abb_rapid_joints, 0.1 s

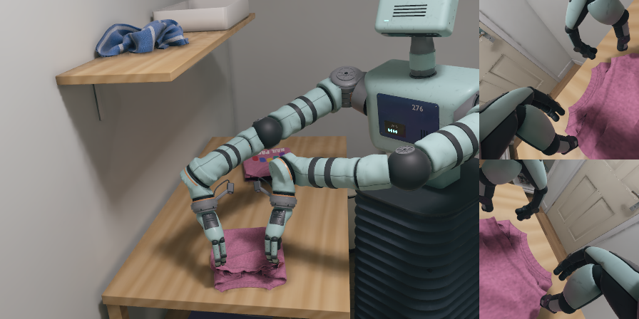R joints 78 27 -45 36 108 -84 -27, 663 -138 73, -8 -11 -99, 40 90 -14, 35, tips 13 16 105, 17 63 105, 4 63 105. L joints 91 13 -80 69 90 -108 145, 553 -51 72, -10 -10 -99, -82 -55 14, 35, tips 12 -15 105, 18 -63 105, 3 -63 105. Torso joints 217. Base. Camera 1204 728 739, -54 -75 -38, -79 61 -8
T_ROB_R: MoveAbsJ [77.8,27.1,-45.2,36.0,108.5,-83.6,-26.5], vmax, fine, tool0;
T_ROB_R: g_MoveTo 35.0;
T_ROB_R: Set_thumb [12.6,15.9,104.9];
T_ROB_R: Set_index [17.4,63.5,105.0];
T_ROB_R: Set_middle [3.7,63.5,105.0];
T_ROB_L: MoveAbsJ [90.5,13.4,-79.8,68.8,89.6,-107.9,145.0], vmax, fine, tool0;
T_ROB_L: g_MoveTo 35.4;
T_ROB_L: Set_thumb [12.4,-15.3,104.6];
T_ROB_L: Set_index [17.6,-63.4,105.4];
T_ROB_L: Set_middle [3.3,-63.2,105.2];
Set_torso [216.8];
Set_base [0.0,0.0,0.0];

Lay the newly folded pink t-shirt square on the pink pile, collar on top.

T_ROB_R: MoveAbsJ [77.0,25.0,-44.8,32.8,106.9,-80.1,-31.3], vmax, fine, tool0;
T_ROB_R: g_MoveTo 35.1;
T_ROB_R: Set_thumb [12.4,16.0,105.1];
T_ROB_R: Set_index [17.4,63.6,105.0];
T_ROB_R: Set_middle [3.8,64.1,104.9];
T_ROB_L: MoveAbsJ [89.3,11.1,-81.4,65.2,87.9,-107.6,146.2], vmax, fine, tool0;
T_ROB_L: g_MoveTo 35.6;
T_ROB_L: Set_thumb [12.4,-15.4,104.6];
T_ROB_L: Set_index [17.8,-62.8,104.9];
T_ROB_L: Set_middle [3.3,-63.2,105.3];
Set_base [-0.1,0.0,0.0];
